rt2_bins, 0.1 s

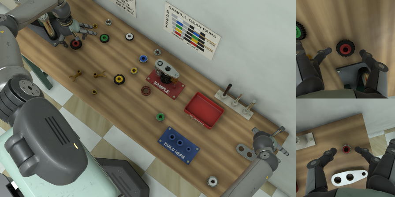R 745 -314 45, 47 1 -88, 1 -100 -1, 47, tips 0 -33 145, 23 103 129, 0 32 146, -23 103 129. L 401 611 39, -2 -10 -99, -98 18 0, 73, tips 0 47 145, 23 -103 129, 0 -44 147, -23 -103 129. Base. Camera 154 -229 1448, 22 26 -94, 76 -65 0

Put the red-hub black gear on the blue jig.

0 128 128 128 128 128 128 159 128 128 128 128 128 128 128 128 128 128 128 128 128 129 127 128 128 128 105 128 128 128 128 128 128 128 128 128 128 128 128 128 128 128
